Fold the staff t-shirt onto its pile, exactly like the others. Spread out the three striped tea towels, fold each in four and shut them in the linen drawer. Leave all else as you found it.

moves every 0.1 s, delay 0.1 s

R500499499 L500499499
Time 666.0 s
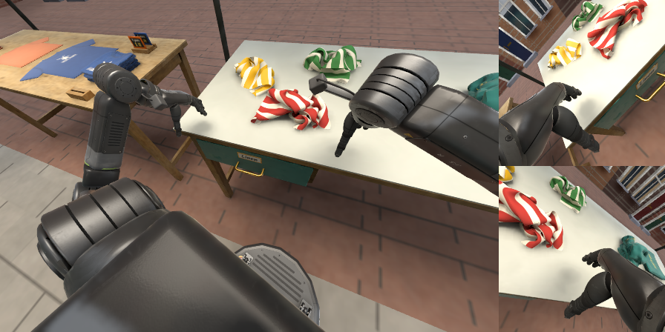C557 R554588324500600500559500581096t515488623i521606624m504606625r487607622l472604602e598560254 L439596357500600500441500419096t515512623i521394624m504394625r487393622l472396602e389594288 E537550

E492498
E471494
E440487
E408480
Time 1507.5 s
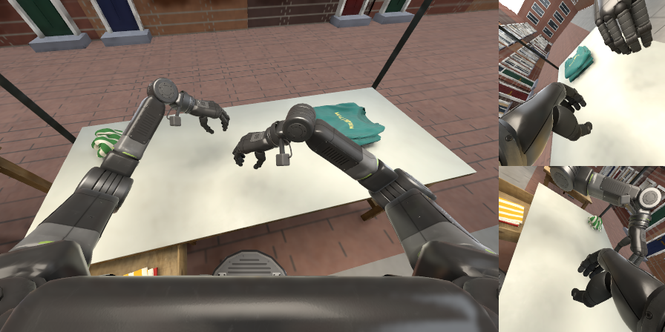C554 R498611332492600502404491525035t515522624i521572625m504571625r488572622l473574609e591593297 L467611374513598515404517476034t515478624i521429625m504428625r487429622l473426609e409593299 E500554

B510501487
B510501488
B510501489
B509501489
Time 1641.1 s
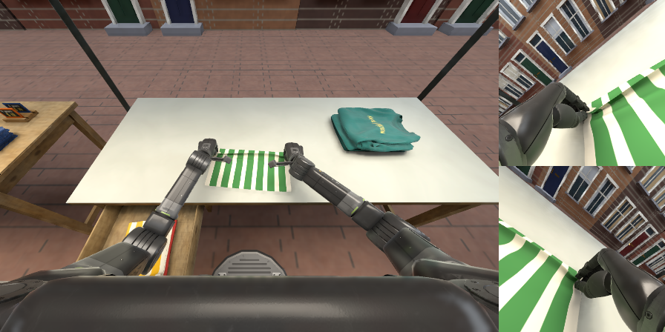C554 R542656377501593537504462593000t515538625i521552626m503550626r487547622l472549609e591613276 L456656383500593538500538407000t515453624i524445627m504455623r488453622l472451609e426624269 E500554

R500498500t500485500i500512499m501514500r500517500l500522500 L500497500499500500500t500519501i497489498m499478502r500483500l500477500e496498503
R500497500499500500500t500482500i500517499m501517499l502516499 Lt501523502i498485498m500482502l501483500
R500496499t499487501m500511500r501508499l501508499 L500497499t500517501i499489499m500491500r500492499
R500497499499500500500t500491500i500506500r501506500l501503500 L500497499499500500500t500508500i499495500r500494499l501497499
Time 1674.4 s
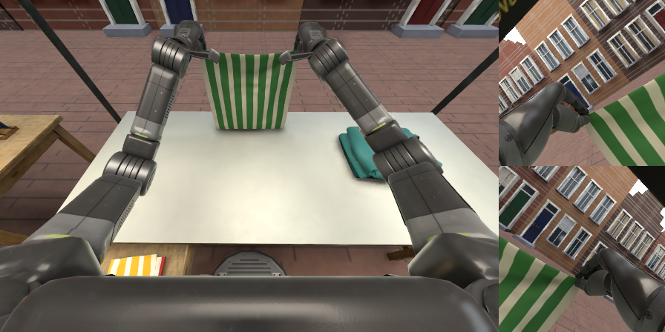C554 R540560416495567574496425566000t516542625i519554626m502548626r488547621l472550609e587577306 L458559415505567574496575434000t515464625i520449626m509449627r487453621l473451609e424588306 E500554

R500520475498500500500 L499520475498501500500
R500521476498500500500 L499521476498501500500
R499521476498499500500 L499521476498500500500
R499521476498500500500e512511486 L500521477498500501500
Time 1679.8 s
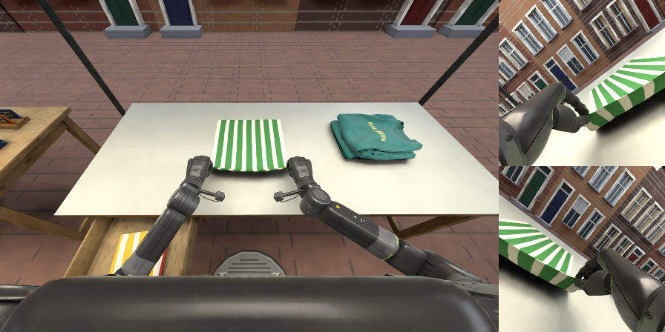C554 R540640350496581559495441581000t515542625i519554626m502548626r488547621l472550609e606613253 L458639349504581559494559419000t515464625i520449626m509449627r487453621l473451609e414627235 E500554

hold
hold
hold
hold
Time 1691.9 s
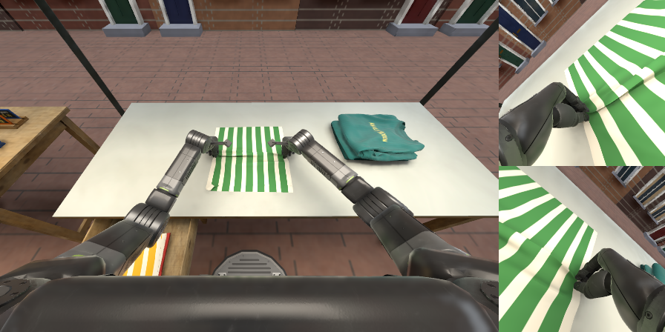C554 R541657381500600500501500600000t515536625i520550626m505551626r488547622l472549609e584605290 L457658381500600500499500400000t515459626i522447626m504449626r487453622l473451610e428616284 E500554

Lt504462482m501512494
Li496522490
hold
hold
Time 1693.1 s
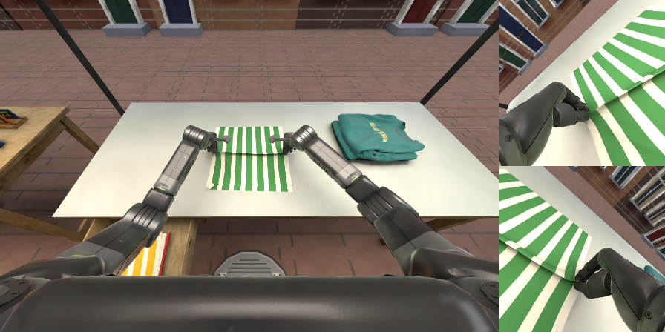C554 R541650381500600503501497600000t515536625i520551626m505551626r488547622l472549609e586604290 L457650381500600503499503400000t515458626i522447627m502451626r487453622l473451610e426616283 E500554

R500485499501500500500 L500486499
R500489499 L500489499501500500500
R500494499501500499500
hold
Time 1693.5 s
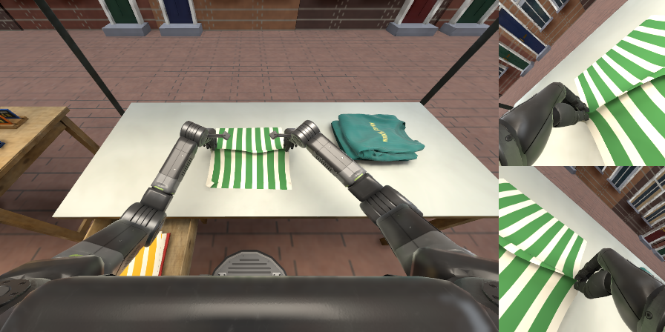C554 R541644381500600504501496600000t515536625i520551626m505551626r488547622l472549609e588603290 L457644381500600505499505400000t515458626i522447627m502451626r487453622l473451610e426615284 E500554

hold
hold
hold
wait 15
R500492501502500500500 L499492500502500500500
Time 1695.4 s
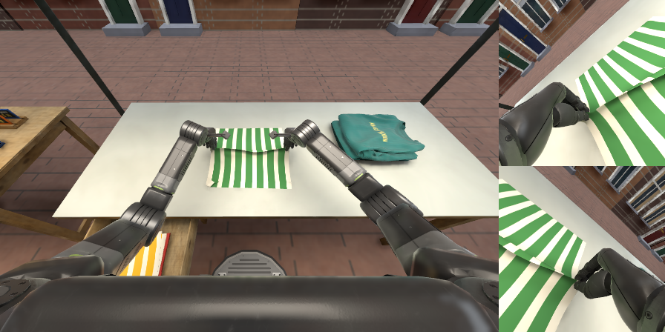C554 R541644381500600505501495600000t515536625i520550626m505551626r488547622l472549609e588603290 L457644381500600505499505400000t515458626i522447627m502451626r487453622l473451610e426615284 E500554

R500485502503500500500 L499484501503500500500
R501477504505499500500 L499477503505499500500
R501474506506499500500 L499474505506499500500e496495505
R501471507506499500500 L499471506506499500500
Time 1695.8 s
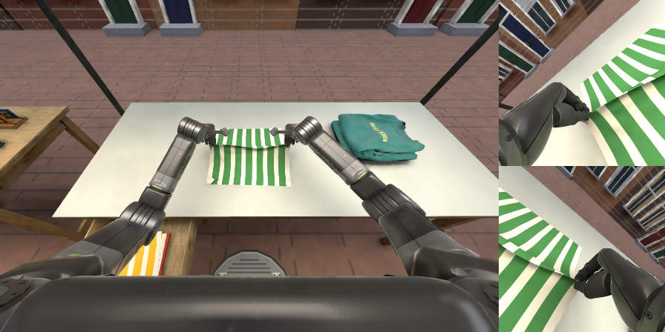C554 R541637382500599510500490599000t515536625i520550626m505551626r488547622l472549609e589602290 L456637382500599510499510401000t515458626i522447627m502451626r487453622l473451610e425615284 E500554

R500471507506500500500e505490506 L500471506506499500500
R500471507506500500500 L500472507506499500500
R500473508506499500500 L500472507506500500500
R500472508507499500500 L500472508507500500500
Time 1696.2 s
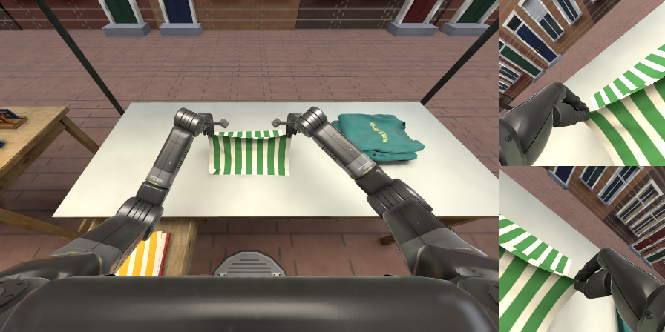C554 R541624387500598520499480598000t515536625i520550626m505551626r488547622l472549609e591598293 L456624386500598520500520402000t515458626i522447627m502451626r487453622l473451610e424612287 E500554

R500472508507500500500 L499473508507500500500
R500472509507500500500 L499472509507500499500
R500473510507500500500 L500473509507500499500
R499473510507500500500 L500473510507500500500
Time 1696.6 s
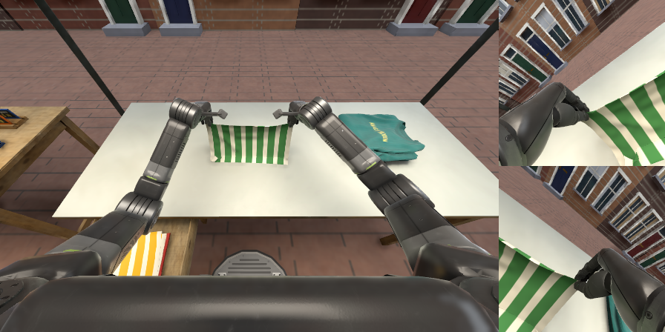C554 R542613391500596530499470596000t515536625i520550626m505551626r488547622l472549609e591595295 L456613390500596529501529404000t515458626i522447627m502451626r487453622l473451610e424609290 E500554

R499473510506500500500 L500473510507500500500
R500473510506500500500 L500474510506500500500
R500473510506500500500m500490495 L500474510506500500500
R500473510506500500500 L499473510506500500500
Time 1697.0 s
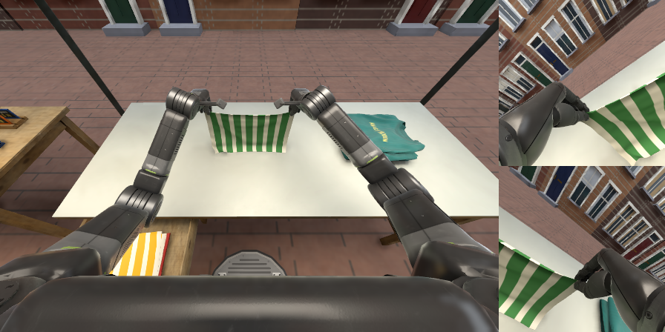C554 R541602396500593538499462593000t515536625i520550626m504551626r488547622l472549609e590592297 L456603395500593538500538407000t515458626i522447627m502451626r487453622l473451610e425606294 E500554

R500473510505500500500 L499472510506500500500
R500473510505500500500 L500473510505500500500
R499474509505500500500e498488508 L500474510505500500500
R499479507504500500500 L499479508504500500500
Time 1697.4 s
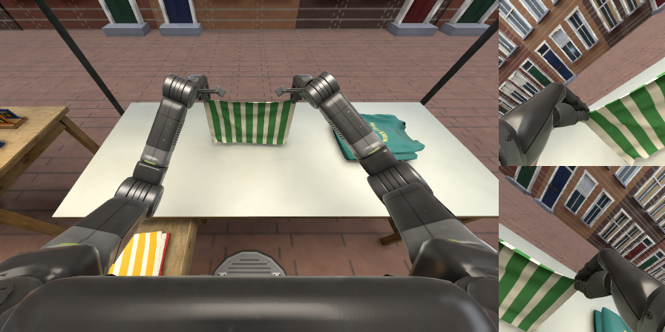C554 R541591401500590544499456590000t515537625i520550626m503551626r488547622l472549609e588588300 L456592400500590545500545410000t515458626i522447627m502451626r487453622l473451610e426602298 E500554

R500484505503500500500 L499484505503500500500
R500491502502500500500 L500490502
hold
hold
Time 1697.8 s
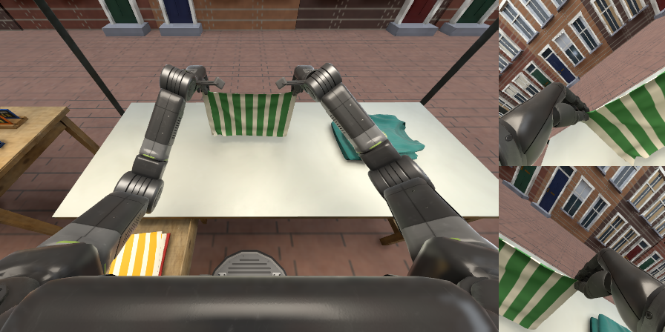C554 R541587403500588547499453588000t515537625i520550626m503551626r488547622l472549609e588587302 L456587402500588547500547412000t515458626i522447627m502451626r487453622l473451610e426600299 E500554

hold
hold
hold
hold
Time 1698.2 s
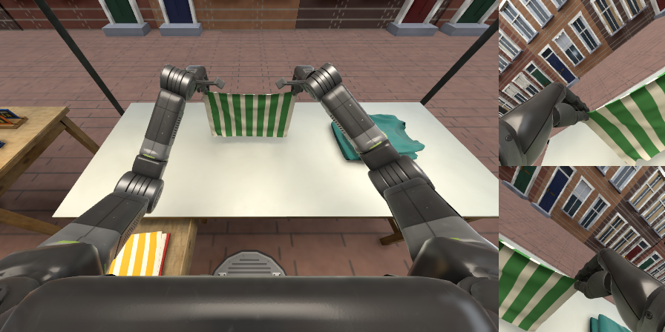C554 R541587403500588547499453588000t515537625i520550626m503551626r488547622l472549609e588587302 L456588402500588547500547412000t515458626i522447627m502451626r487453622l473451610e426600299 E500554

hold
hold
hold
hold
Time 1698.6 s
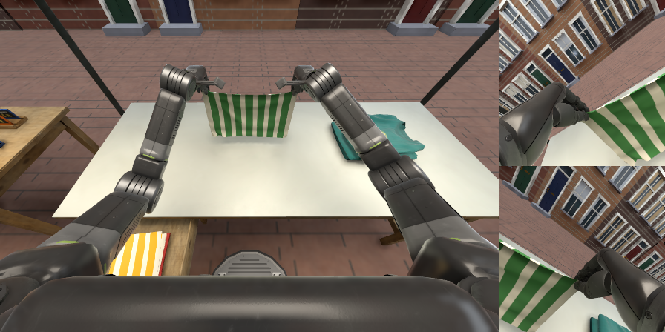C554 R541588403500588547499453588000t515537625i520550626m503551626r488547622l472549609e588587301 L456588402500588547500547412000t515458626i522447627m502451626r487453622l473451610e426600299 E500554

hold
hold
hold
hold
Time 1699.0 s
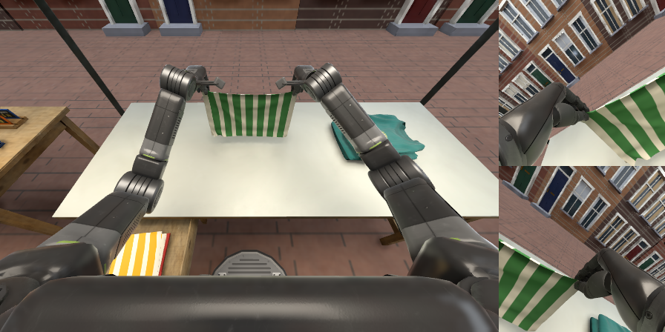C554 R541588403500588547499453588000t515537625i520550626m503551626r488547622l472549609e588587301 L456588402500588547500547412000t515458626i522447627m502451626r487453622l473451610e426600299 E500554

hold
hold
hold
hold
hold
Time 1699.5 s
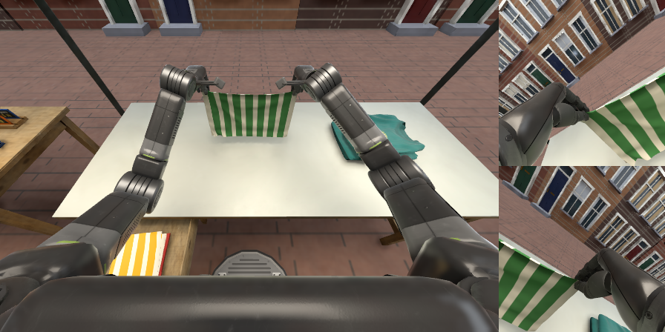C554 R541588403500588547499453588000t515537625i520550626m503551626r488547622l472549609e588587301 L456588402500588547500547412000t515458626i522447627m502451626r487453622l473451610e426600299 E500554

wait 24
R500500498 L500500499
R500506498 L500506499
R500512499501500500500 L500513498501500500500
R500518499 L499518498
R500521497502500500500 L499520497502500500500
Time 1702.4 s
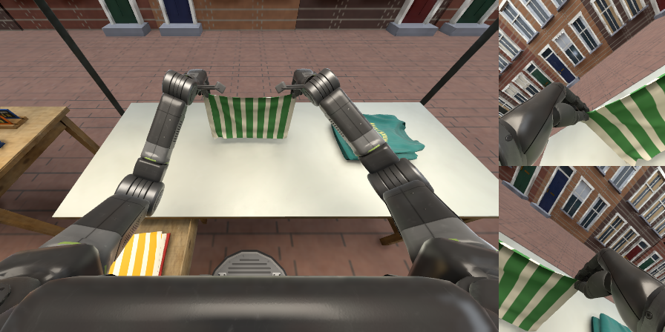C554 R541591403500588548499452588000t515537625i520550626m503551626r488547622l472549609e588588301 L456592402500588547500547412000t515458626i522447627m502451626r487453622l473451610e426601298 E500554

R500520491 L499520491502500500500
R499518484502500500500 L500518484502500500500
R500516480 L500516480502500500500e492515482
R500517479501500500500 L500517479
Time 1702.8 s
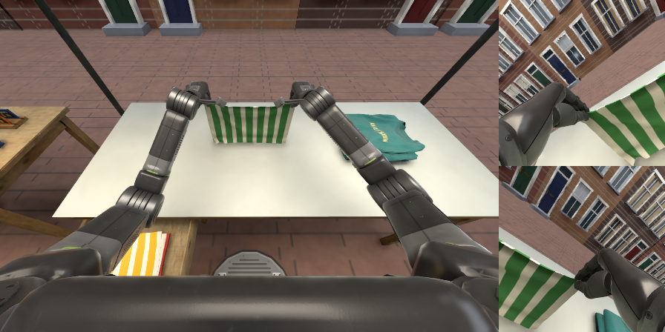C554 R541601398500587550499450587000t515537625i520550626m503551626r488547622l472549609e591595294 L456601397500587550500550413000t515458626i522447627m502451626r487453622l473451610e424609290 E500554

R500517480501500500500 L500517480501500500500
R500518481501500500500 L500518482501500500500
R500518481501500500500 L499518482501500500500
R499517481501500500500 L499517481501500500500
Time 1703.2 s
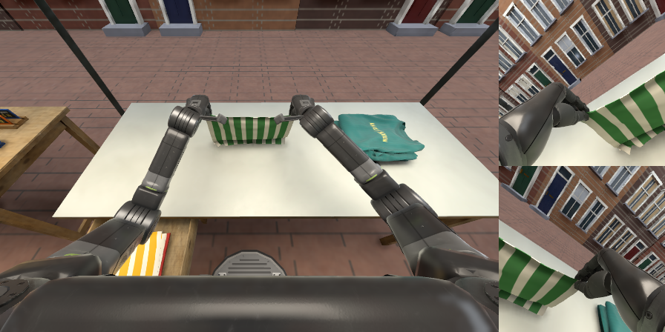C554 R542608391500586551499449586000t515537625i520550626m503551626r488547622l472549609e593600289 L456608391500586551500551414000t515458626i522447627m502451626r487453622l473451610e422614284 E500554

R500516481e508509485 L500516481501500500500
R500516481501500500500e508508485 L500516481
R500516480 L500516480501500500500
R500516480 L500516480
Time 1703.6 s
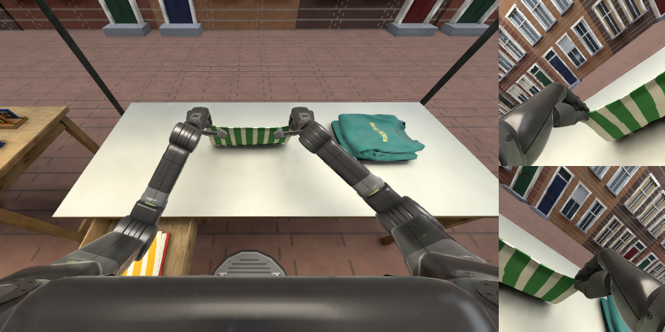C554 R541615383499585552499448585000t515537625i520550626m503551626r488547622l472549609e596604283 L456615383500585552500552415000t515458626i522447627m502451626r487453622l473451610e421619276 E500554

R500516480501500500500 L500516480501500500500
R499516480 L499516480
R500516480501500500500 L499516479501500500500
R500515480 L500515480
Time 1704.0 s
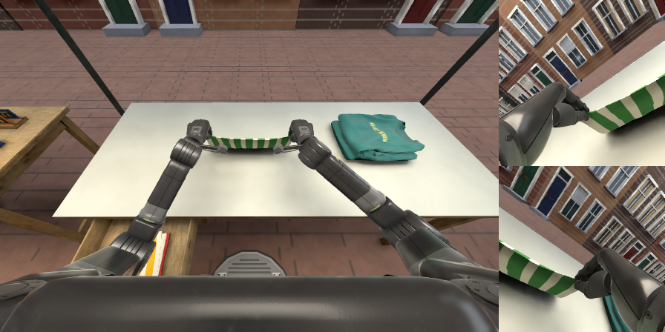C554 R541622376499585553500447585000t515537625i520550626m503551626r488547622l472549609e598608275 L456622375500585553500553415000t515458626i522447627m502451626r487453622l473451610e420623266 E500554

R500516479501500499500 L500516479501500500500
R500515480 L500516480
R500515480501500500500e505505483 L499516480501500500500e497505476
R500515480e505504482 L500515480e497504476
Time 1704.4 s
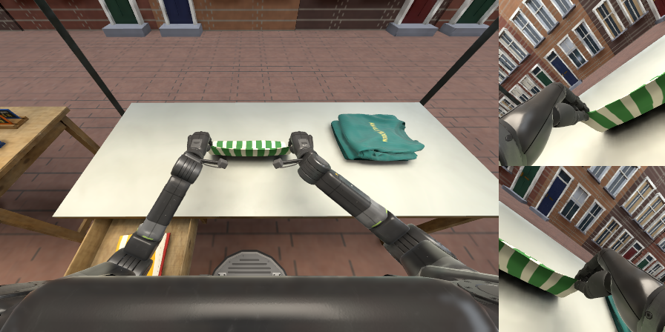C554 R542629366500584554499446584000t515537625i520550626m503551626r488547622l472549609e600612266 L456630366500584555500555416000t515458626i522447627m502451626r487453622l473451610e419627254 E500554

R499516480501500500500e504505481 L500516480501500500500e499504475
R500516480501500500500 L500516480e501504475
R500516480501500500500 L500516480501500500500e501504475
R500515479 L500515480e502503474
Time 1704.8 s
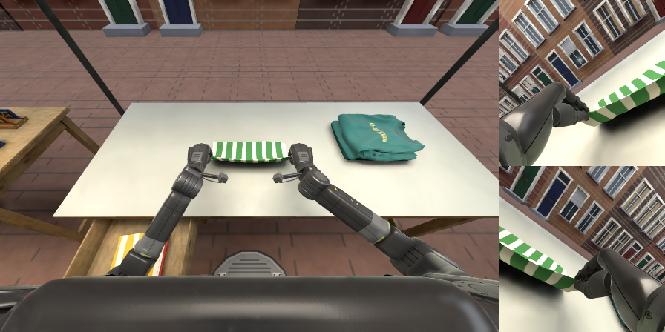C554 R542636358500583556499444583000t515537625i520550626m503551626r488547622l472549609e601614258 L456637358500583556500556417000t515458626i522447627m502451626r487453622l473451610e419629244 E500554

R499515479501500500500 L500515480501500500500e502502474
R500515480 L499515479e503501473
R500515480501500500500 L499515479501500500500e504501473
R500514479 L500514479e505500473
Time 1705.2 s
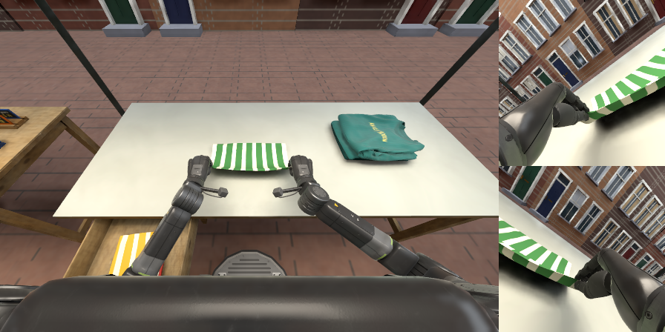C554 R542643350499582557499443582000t515537625i520550626m503551626r488547622l472549609e602616250 L456643349500582557500557418000t515458626i522447627m502451626r487453622l473451610e420629233 E500554

R500513479 L500514480501499500500e505499474
R500513479501500500500 L500513479e505498474
R500514479 L500513479501500500500e506498473
R500514479 L500513479
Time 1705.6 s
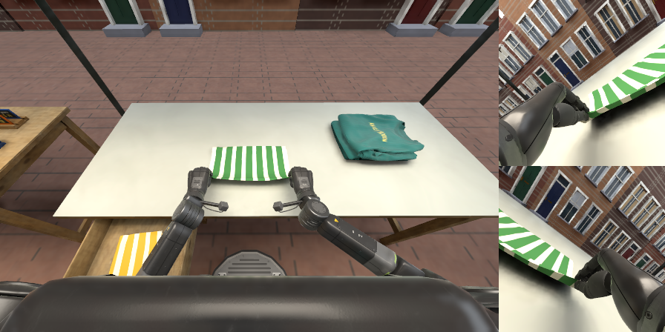C554 R542648341499581558500442581000t515537625i520550626m503551626r488547622l472549609e603617242 L456648340500581558500558419000t515458626i522447627m502451626r487453622l473451610e422629222 E500554

R500512479 L500513478
R499512479 L499512479
R499510482501500500500 L499510483501500500500
R499507488 L500507488
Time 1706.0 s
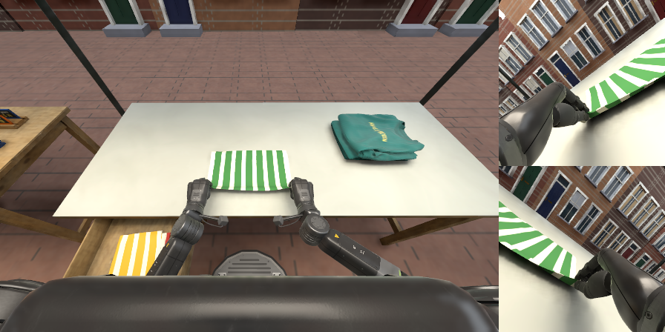C554 R542653332499581559500441581000t515537625i520550626m503551626r488547622l472549609e603617234 L456653332500581559500559419000t515458626i522447627m502451626r487453622l473451610e426627211 E500554

R500503494 L500504494
R500501499
hold
hold
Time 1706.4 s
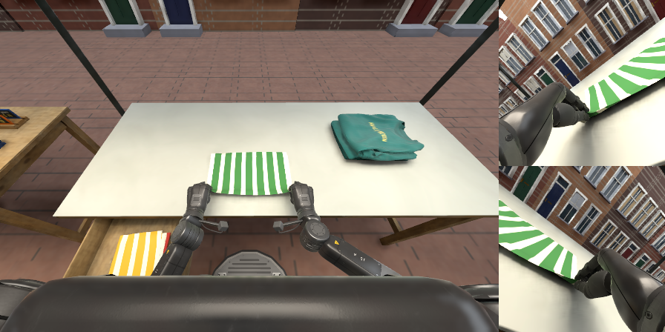C554 R542654330499581559500441581000t515537625i520550626m503551626r488547622l472549609e603617233 L456654330500581559500559419000t515458626i522447627m502451626r487453622l473451610e427626209 E500554

hold
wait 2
R500501503 L500501502
hold
hold
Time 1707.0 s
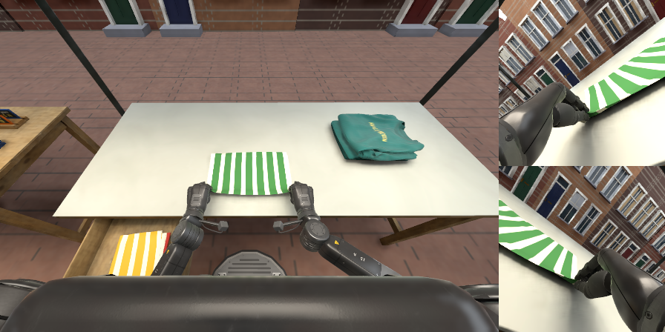C554 R542654331499581559500441581000t515537625i520550626m503551626r488547622l472549609e603617233 L457654330500581559500559419000t515458626i522447627m502451626r487453622l473451610e428626210 E500554

hold
Lt504463483
Rt503523490i500489495m501496496r499506501l499505501 Lt503475490i498513495m502503497r499494501l498495500
Rt501502498i501506500m501511500r499517502l499512501 Lt501499497i499496499m502490499r499485501l498488501
Rt500488499i500518499m501517499r500518500l499520501 Lt500517499i499486500m501484500r500478500l499479500
Rt500484500i499518500r500516499l500516500 Li499484499m501483500r500484499l501482500
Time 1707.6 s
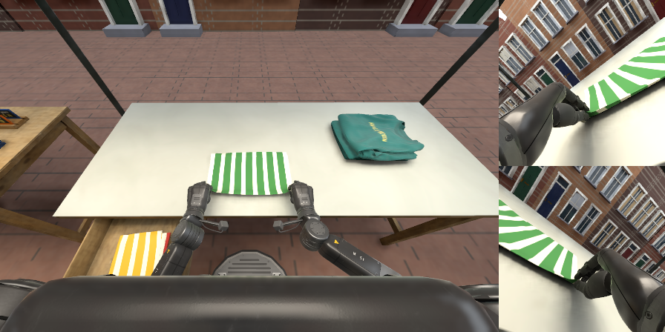C554 R542654331499581559500441581002t515538624i522554626m504557626r487558623l471557610e603617233 L457654330500581559500559419000t515457625i522444627m503445625r487443623l471443610e428626210 E500554

Ri499515500m500511500r501510499l501508499 Lt500520499i499485499m501486500r501490499l501490499
Rt500494500i500506500m500504500l502505498 Lt500509500i499494499m501493500l501496499
Rl501504499 Lt500503500
Li500501500
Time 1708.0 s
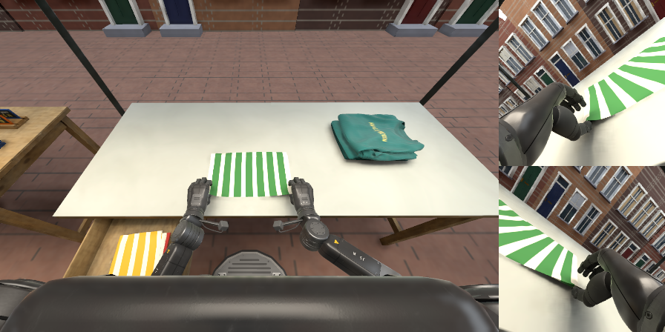C554 R542654331499581559500441581033t515523624i521571625m504571626r487570622l472570610e603617233 L457654330500581559500559419033t515477624i521429625m504429625r487430622l472429609e428626210 E500554

Rl500501500 Ll500499500
Lm500501500
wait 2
R501499495 L498499495
R502499489 L497499489
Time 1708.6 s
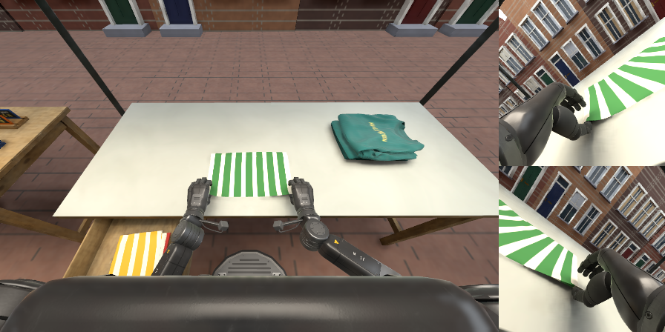C554 R542654331499581559500441581033t515523624i521571625m504570625r488571622l472573609e603617233 L457654330500581559500559419032t515477624i521429625m504430626r488429622l473427609e428626209 E500554

R503498486e507493492 L496499486
R503497486 L496497486
R503495490497500500500 L496494491498500500500
R503491495495500500500 L496490495495500500500
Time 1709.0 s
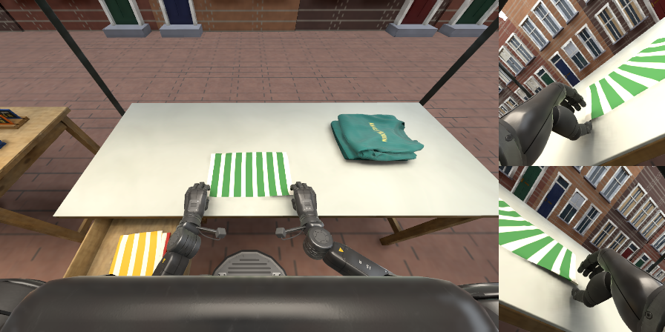C554 R543654325499581559500441581033t515523624i521571625m504570625r488571622l472573609e605614230 L455654324500581559500559419032t515477624i521429625m504430626r488429622l473427609e428624204 E500554

R502484498494500500500 L497485498494500500500
R501480499494500499500 L498481498494500500500
R500480499495500499500 L498481499495500500500e480498511
R500484500497500500500 L499484500496500500500e485499510
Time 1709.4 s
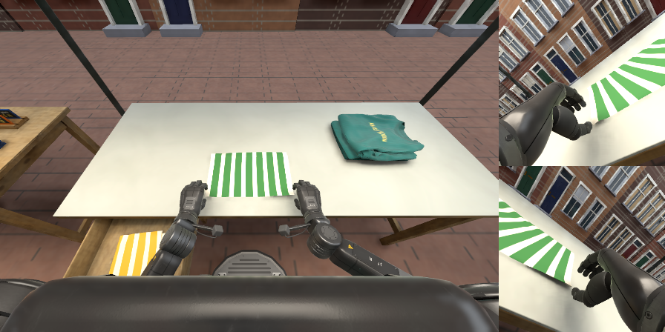C554 R544646323500586551499449586033t515523624i521571625m504570625r488571622l472573609e609611232 L454646322500586552500552414032t515477624i521429625m504430626r488429622l473427609e417623207 E500554

R500491500 L500491501e492500506
R500497501499500500500 Le498500502
hold
hold
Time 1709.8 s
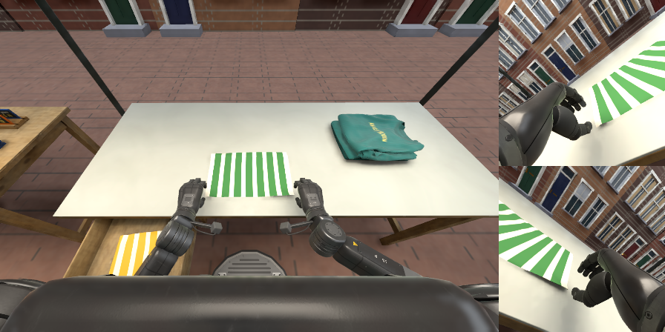C554 R544644323500587550499450587033t515523624i521571625m504570625r488571622l472573609e610611232 L454644322500587550500550413032t515477624i521429625m504430626r488429622l473427609e415623209 E500554

hold
R497495501499496500500t500494500i500506500m500507500r500506500l500507500 L500495503498504500500t500505500i500495500m500494500r500494500l500495500
R494491501497492499500 L501490507496508501500t500510500i500490500m500490500r500490500l500492500
R492487503495489498500m500505500 L502485511495511501500l500493500
R489485503494487499500 L504483514494513501500l500495500
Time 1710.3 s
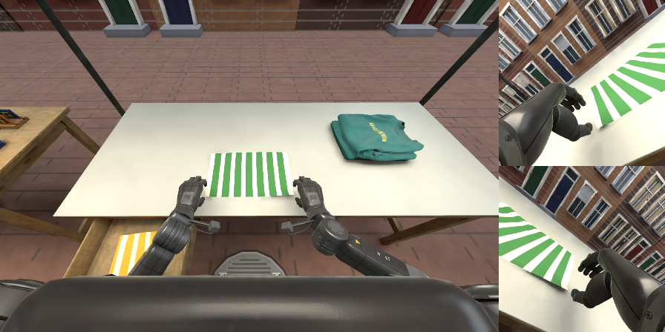C554 R543643323497588548494452587042t515519624i521575625m504576625r488575622l472578609e612609235 L454642323502588548495548412042t515481625i521425625m504425626r488424622l473422609e410622213 E500554

R489485503493485499500 L506483515494515501500l500497500
R488486503493485499500 L507484516494516501500
R488487503494485498500 L507486517494515501500
R488490503494485498500 L507489518493515502500
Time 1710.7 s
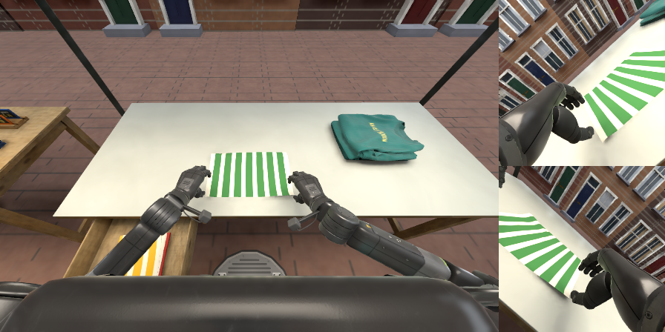C554 R538636323490592538473461588045t515517624i521577625m504577625r488577622l472579609e619601246 L458635329510592538474540412052t515487624i521420625m504420626r488419622l473417609e392615235 E500554

R487493504494485499500 L509492519493515502500
R487495505494485499500 L509495520494515501500
R486497504495485498500 L511498521495515502500
R486499504496484497500 L512499523496515503500
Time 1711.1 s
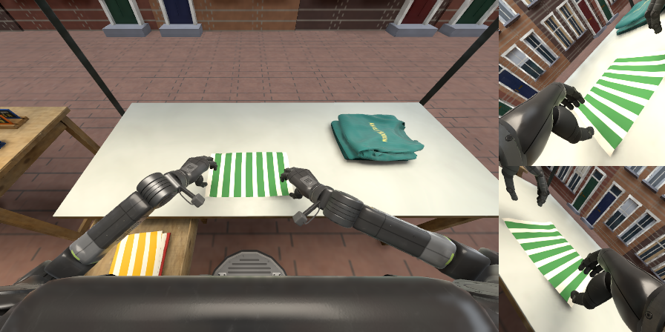C554 R533634324486595528456468584045t515517624i521577625m504577625r488577622l472579609e621596253 L461633335514595528457531415052t515487624i521420625m504420626r488419622l473417609e387610249 E500554

R485501505496484497500 L515499525497516503500
R485501507496485497500 L517500527497516502500
R484501507497485497500 L519502529497516502500
R483502507497484497500 L519502529497515503500
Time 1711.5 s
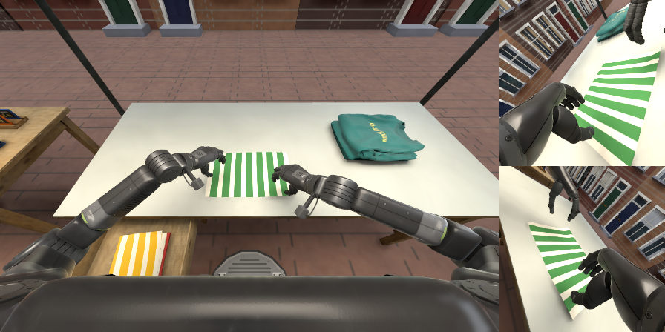C554 R526635326485597519435476572045t515517624i521577625m504577625r488577622l472579609e619593265 L468633347515597519435524428052t515487624i521420625m504420626r488419622l473417609e390604269 E500554

R483502507497484497500 L520502529497515503500
R483502507497485497500 L521502528497515503500
R483503506497485497500 L521503528497516503500
R483503505497485497500e487492527 L520503526497515503500
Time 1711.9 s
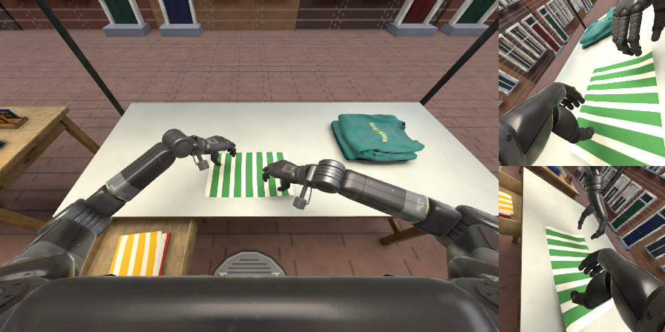C554 R519636328487598511419483556045t515517624i521577625m504577625r488577622l472579609e614591276 L476635359513599511420517443052t515487624i521420625m504420626r488419622l473417609e400601285 E500554

R482503505497484497500 L520503523498515503500
R482504504498484496500 L520504521499515504500
R482506502499485496500 L518507519501515505500
R482508502500485496500 L518509517503515505500
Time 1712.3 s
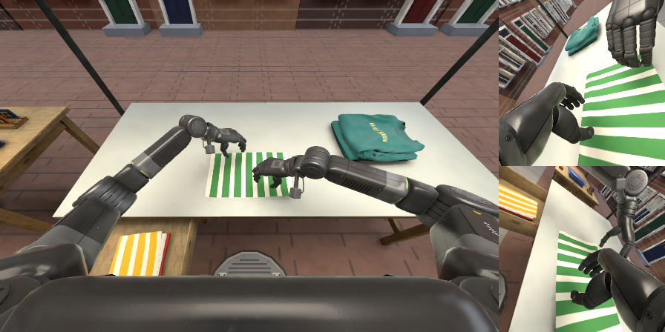C554 R512638330489599505409488539045t515517624i521577625m504577625r488577622l472579609e609589284 L484637367511599505409512460052t515487624i521420625m504420626r488419622l473417609e410598295 E500554

R481511502501485495500 L518512515504515505500
R481513501502485495500 L518514515504515505500
R480515501501485495500 L518517515504515505500
R481516501501486496500 L518518513504514505500
